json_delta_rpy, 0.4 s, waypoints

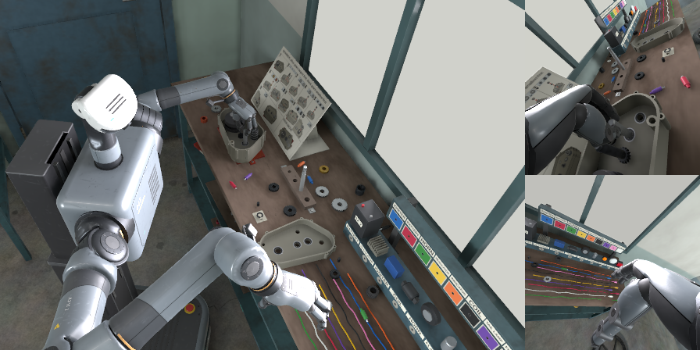R 517 -299 450, 0 0 -100, 100 0 0, 96, tips 17 -13 122, 29 106 123, 6 107 125, -18 107 121. L 322 581 108, 7 -3 -100, -93 35 -8, 7, tips 17 -35 123, 25 -59 125, 6 -58 125, -14 -42 56. Base. Camera 451 -707 1303, -2 66 -75, 99 9 5

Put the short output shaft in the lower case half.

{"right": {"position": {"x": 0.0, "y": -0.2, "z": 0.0}}, "left": {"position": {"x": -0.1, "y": 0.2, "z": -9.5}, "grip": 0.00, "thumb": {"thumb_x": 1.0, "thumb_y": -17.0, "thumb_z": -6.0}, "index": {"index_x": -1.0, "index_y": 9.9, "index_z": -3.2}, "middle": {"middle_x": 0.0, "middle_y": 8.2, "middle_z": -3.6}, "ring": {"ring_x": 0.1, "ring_y": -0.5, "ring_z": 0.0}}}
